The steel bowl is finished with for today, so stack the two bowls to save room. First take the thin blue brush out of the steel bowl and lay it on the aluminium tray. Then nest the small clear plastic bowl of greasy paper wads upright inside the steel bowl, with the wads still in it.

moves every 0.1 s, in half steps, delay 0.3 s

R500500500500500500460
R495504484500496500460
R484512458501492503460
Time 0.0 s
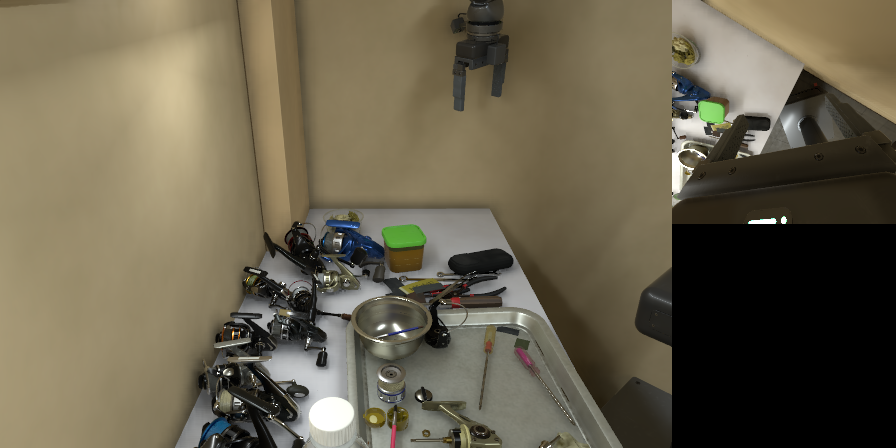C525 R571565528501599511580492560110e640475457

R471520428500484504500
R462528405499480506460
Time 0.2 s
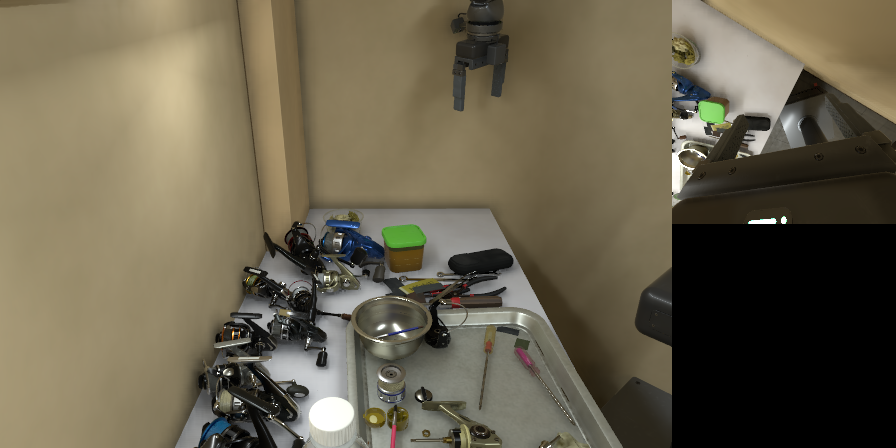C525 R571565528501599512579492560110e640475457

R456532391498478508460
R456534383500476509460
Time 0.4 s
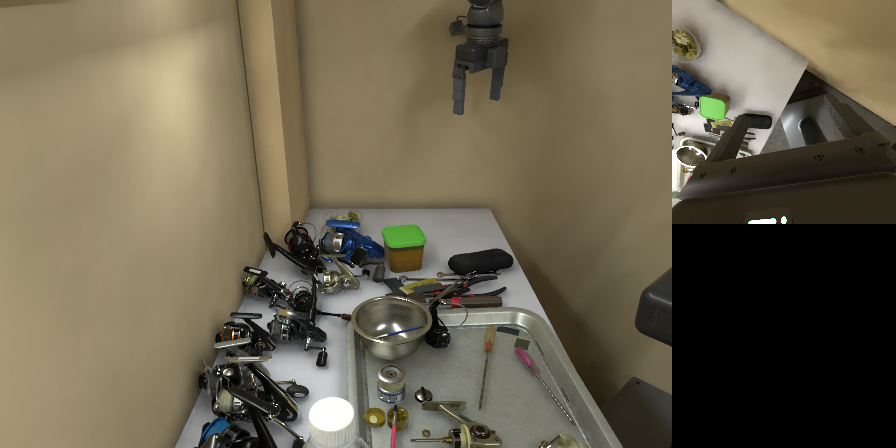C525 R569567523499599512577493563104e641475456

R455534381500474509460
R453534380500474509460
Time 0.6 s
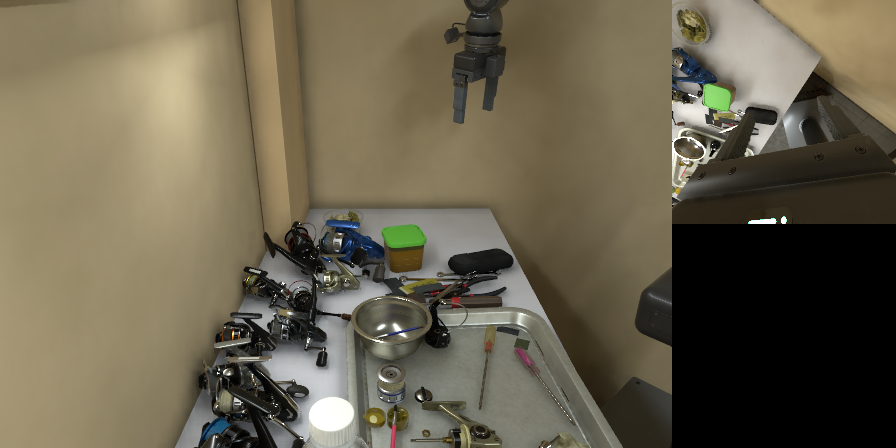C525 R565570513497599511572495569086e643474454

R453536380500476509460
R453536380501476507500
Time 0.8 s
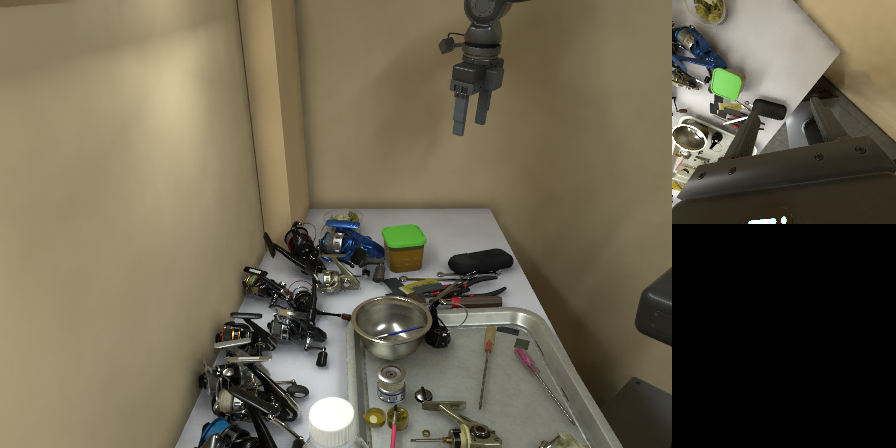C525 R560573501493599511567497575068e645474452

R455536381501474507500
R452534382500474509500
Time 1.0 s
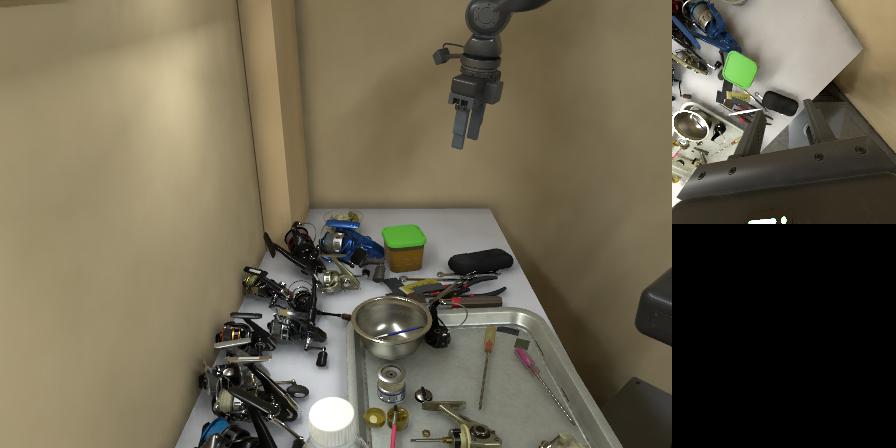C525 R555577489489599510560499580050e645474450

R453534380502474510500
R453534380502476508500e470512463
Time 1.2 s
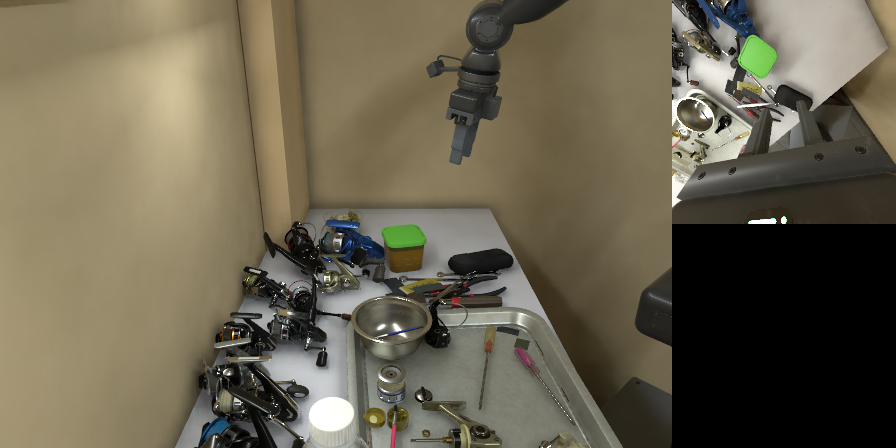C525 R551580477486599510553499585032e644474448

R453538380502476508500e465514459
R453540384502476510500e459518458
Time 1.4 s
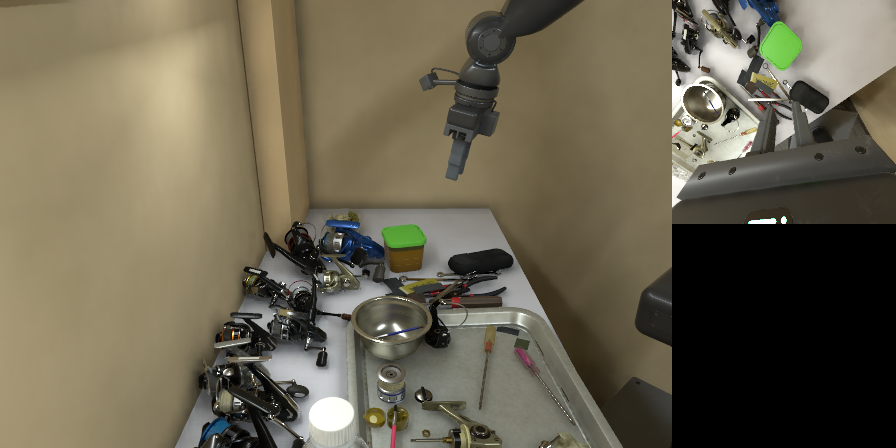C525 R546584465482598508545501589024e642475446

R451548388502478510500
R449554391502478508500
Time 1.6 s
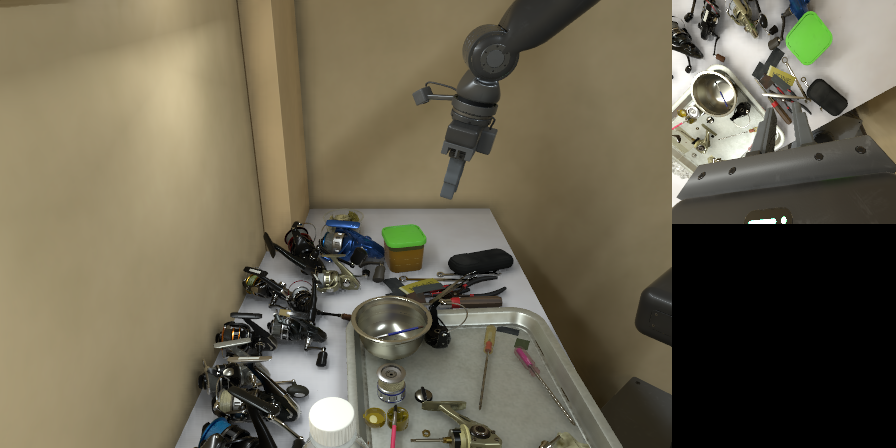C525 R541587453479597508537500593024e639476442

R451564401502482505500
R452568416502484505500
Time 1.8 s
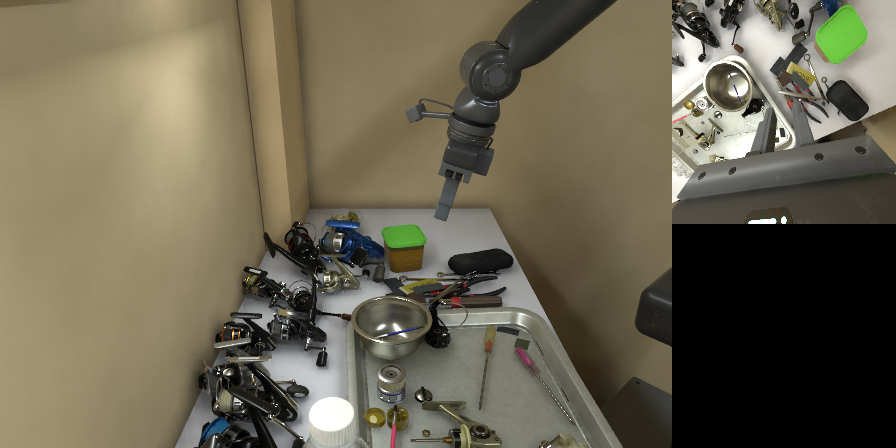C525 R536592442475597507530501596024e635477438

R458564434502488505500
R468554454500492504500
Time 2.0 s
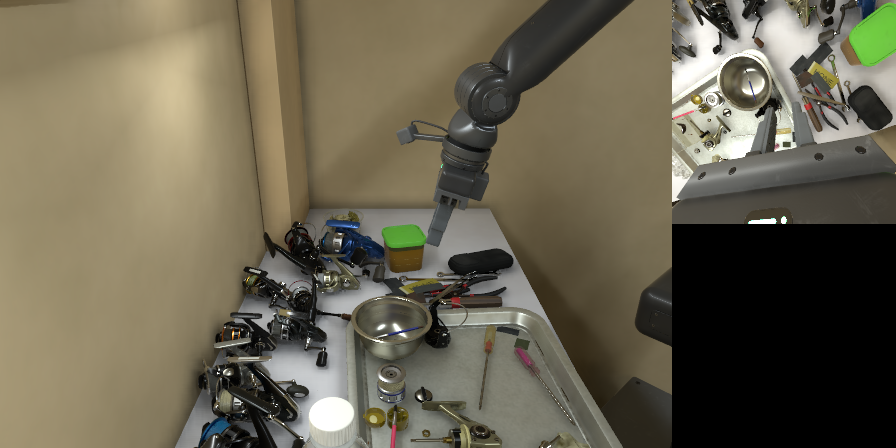C525 R531598431472596506522500597024e629480433

R480536474
R490518488499498502500
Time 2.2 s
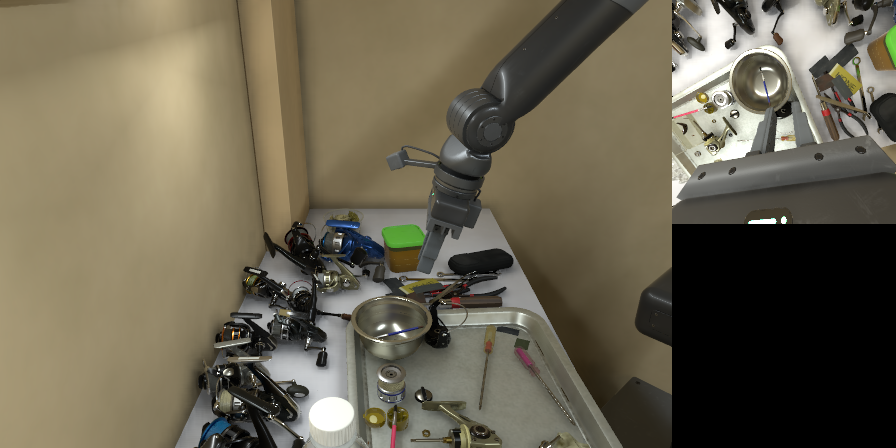C525 R526605423471596505518500598024e623484429

R496504495
hold
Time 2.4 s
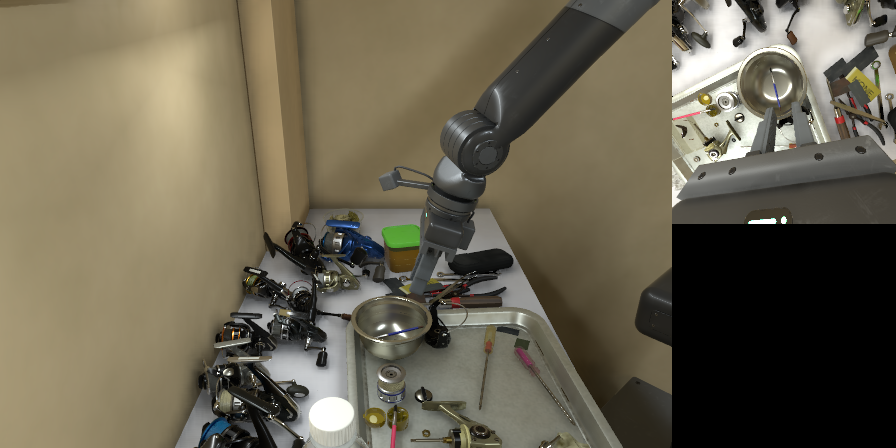C525 R524609419470595505516500599024e618488426

R500500500
hold
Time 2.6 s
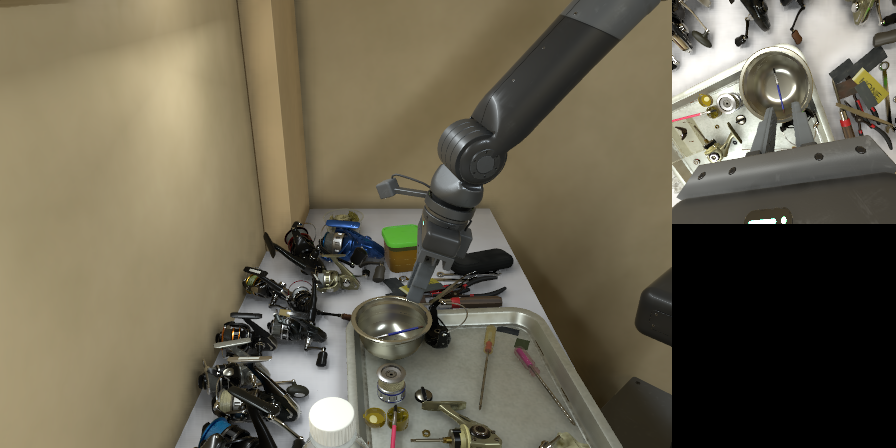C525 R523611418469595505515500599024e616489425

hold
R494520499
R487540495500498500500
R481560492
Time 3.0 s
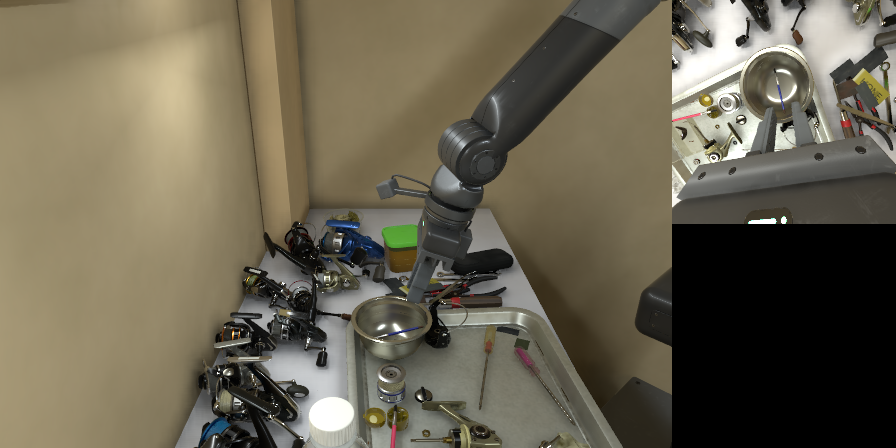C525 R523611418469595504515500599024e616489425

R479562493
R480560494
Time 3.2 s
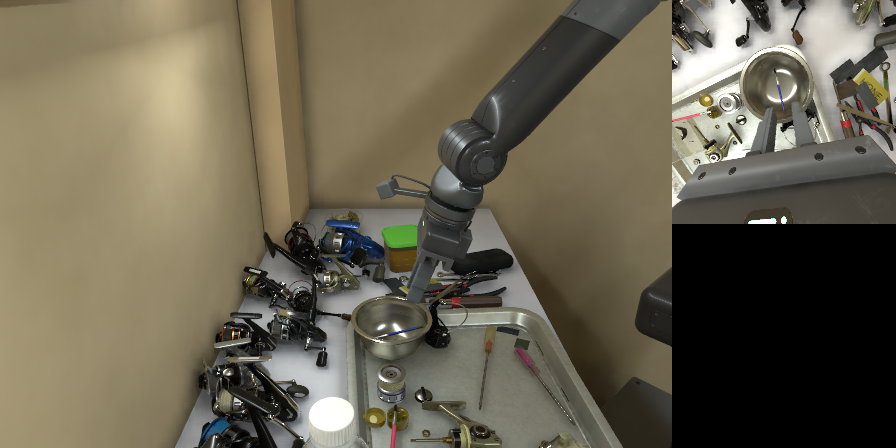C525 R522612417469595504515500599024e615490424

R485548499
R491530500
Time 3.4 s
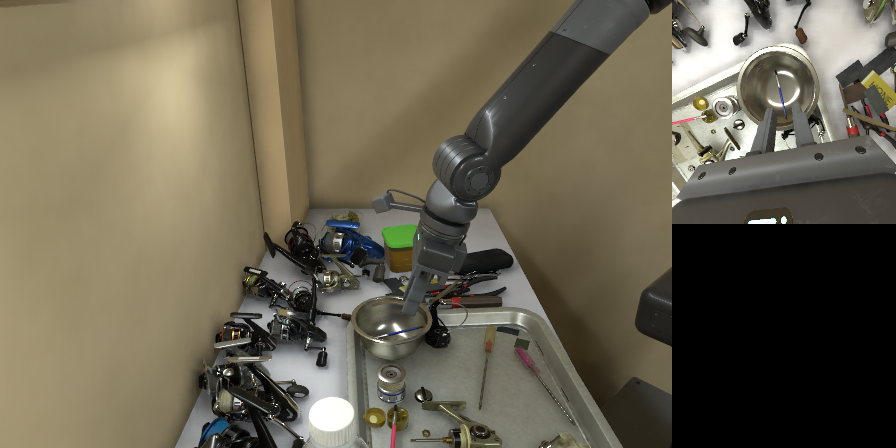C525 R521616417469595504514500599024e611493423

R495516502
hold
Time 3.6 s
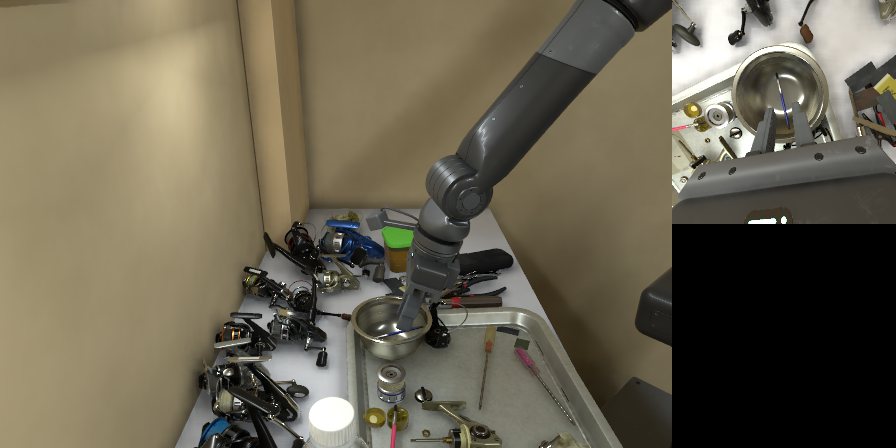C525 R518624416469595504514500599024e607497422

hold
hold
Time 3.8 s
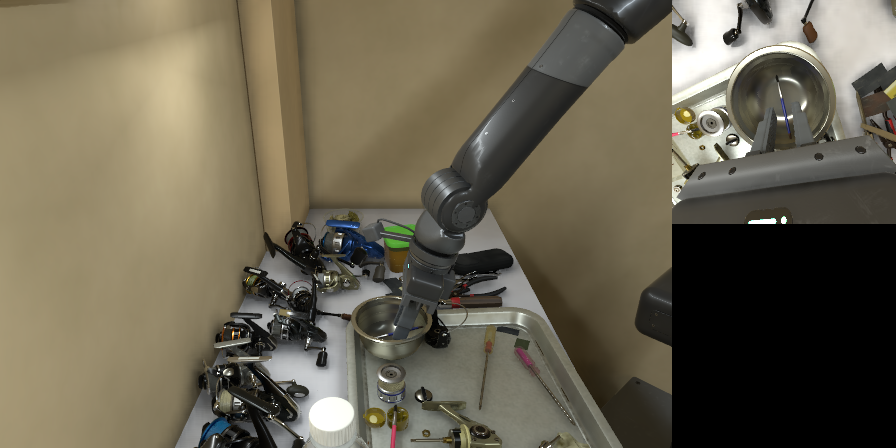C525 R517628416469595504514500599024e604499421

R502500501500498500476
hold
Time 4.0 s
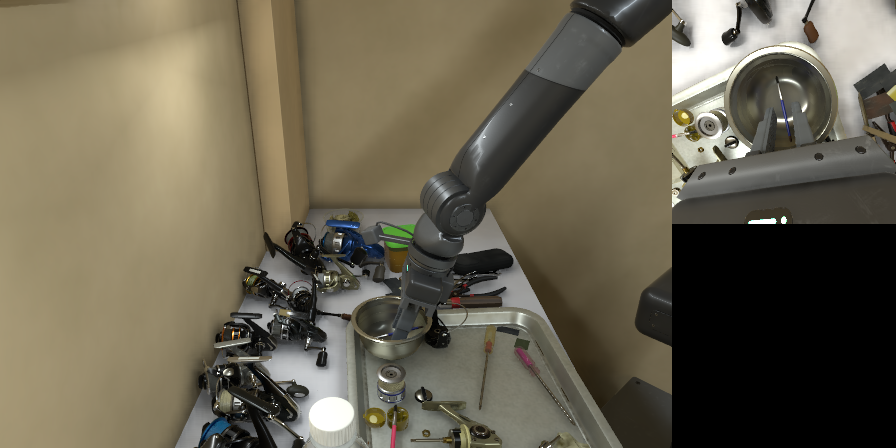C525 R517629416469595504514500599024e604500421

hold
hold
hold
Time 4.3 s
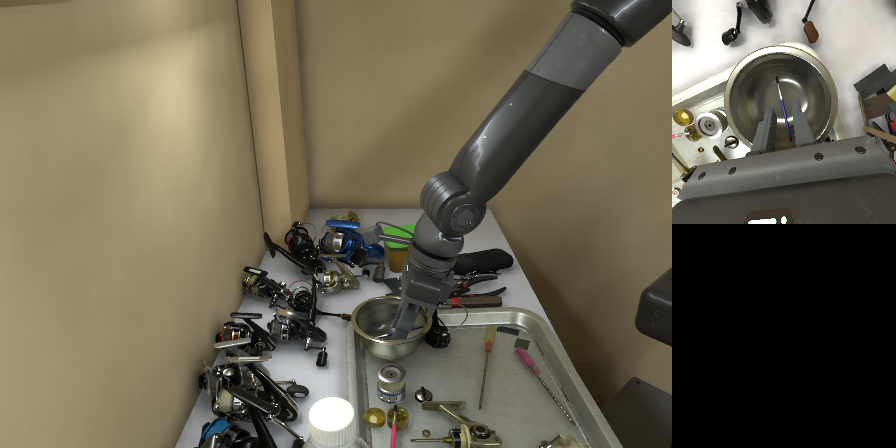C525 R517629416469595504514500599024e604500422

hold
hold
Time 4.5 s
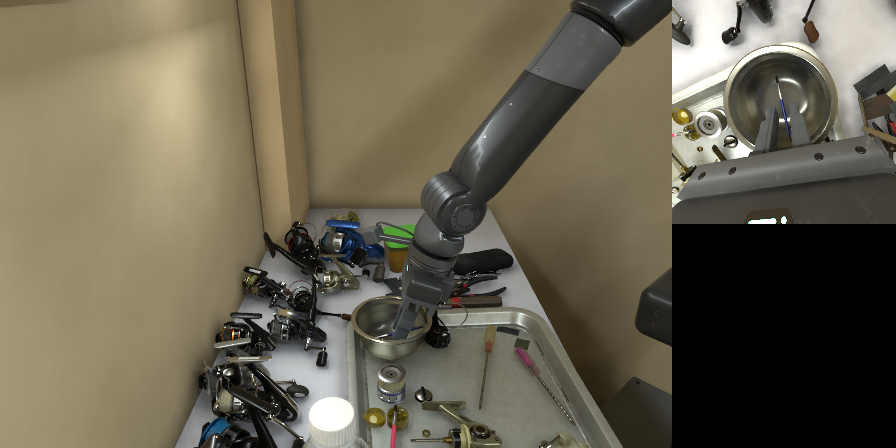C525 R517629416469595504513500599018e604500422

hold
R500496500
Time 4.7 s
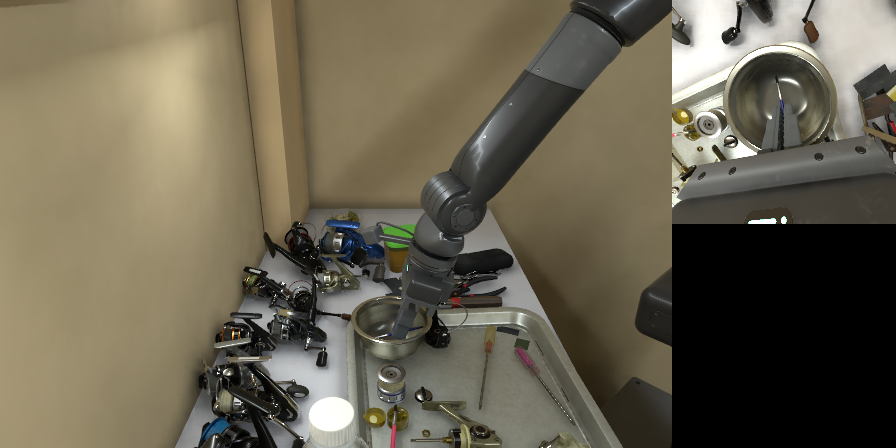C525 R517629416469595504513500599003e604500422

R498478499
R498458499
R496440500
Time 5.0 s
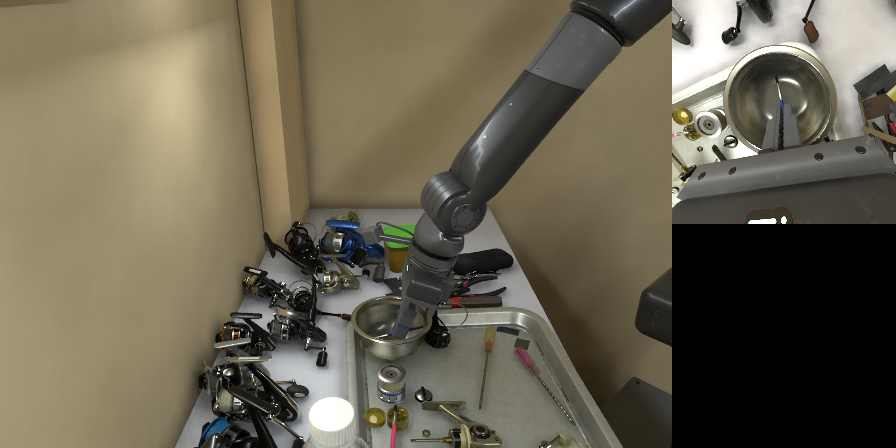C525 R517629416469595504513500599003e604500422

R496434500
R496438500
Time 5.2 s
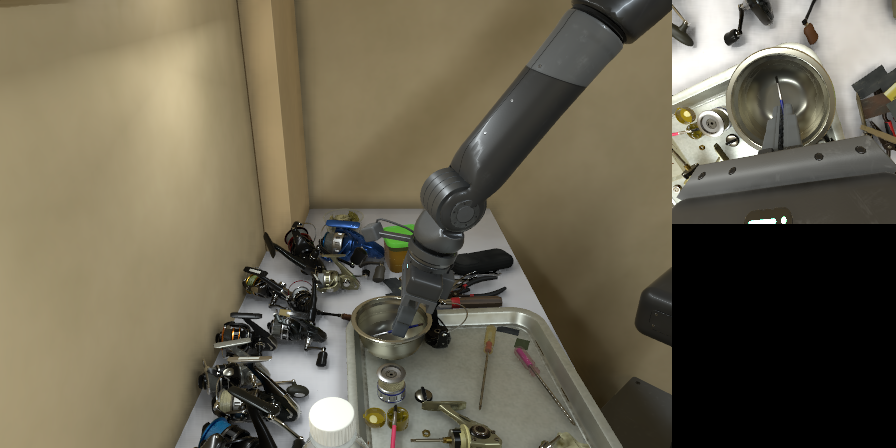C525 R517626416469595504513500599003e604499422

R497450501
R497470501
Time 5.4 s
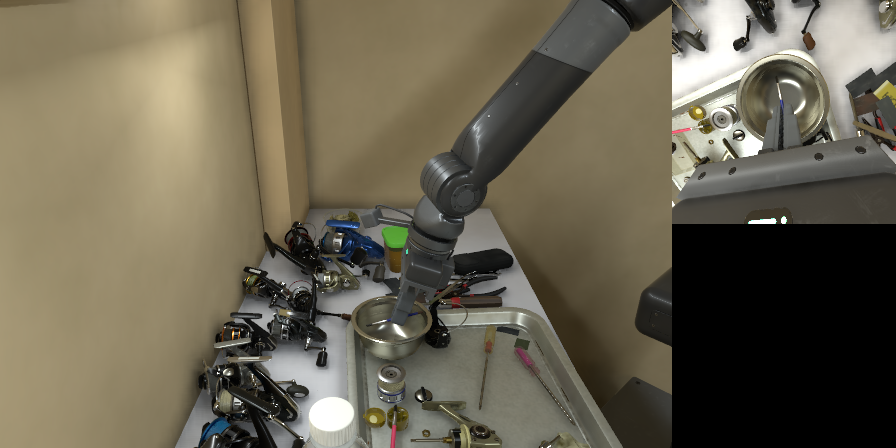C525 R517622416469595504513500599003e607496423

hold
hold
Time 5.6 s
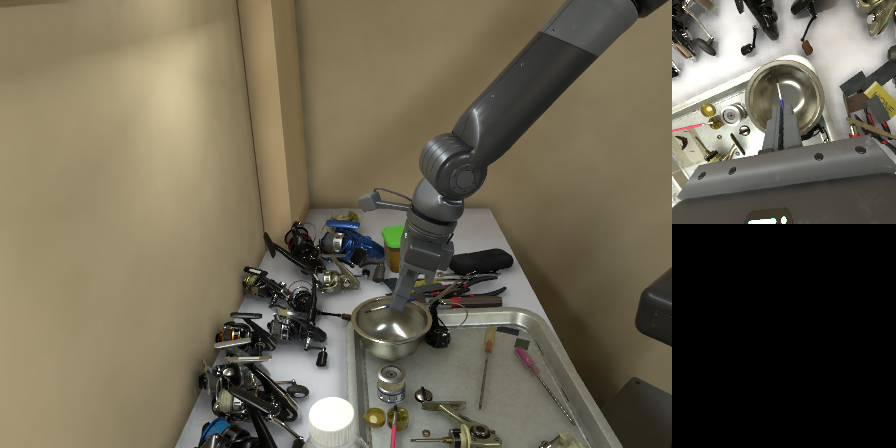C525 R516614416469595504513500599003e610494424

hold
R515500490501486503500
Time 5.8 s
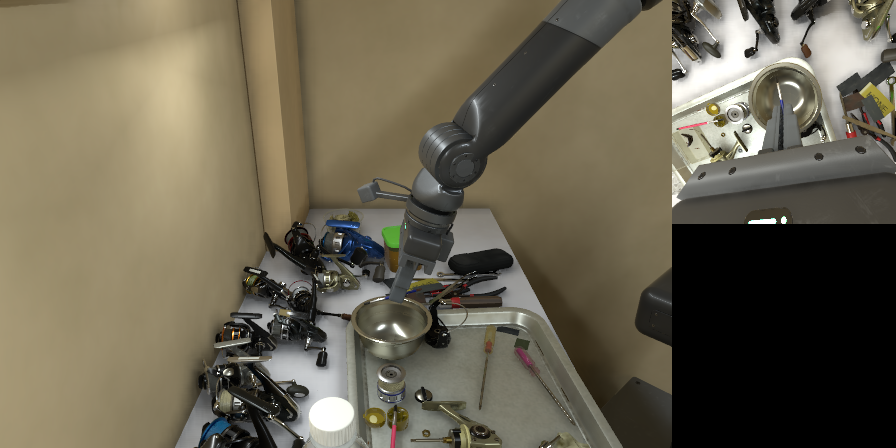C525 R516612416469595504513500599003e612492425

R531500480498470504500
R546498470497456505500
R552498466496448507500
